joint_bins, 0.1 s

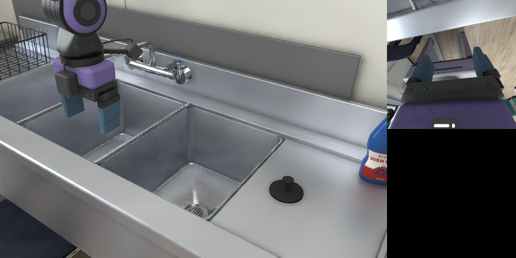R joints 10 9 -2 134 0 37 -12, 619 -150 1107, 0 0 -100, 0 -100 0, 83. Camera 249 -634 1433, 70 49 -52, 58 -81 0

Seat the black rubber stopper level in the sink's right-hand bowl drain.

132 135 126 121 129 129 121 212
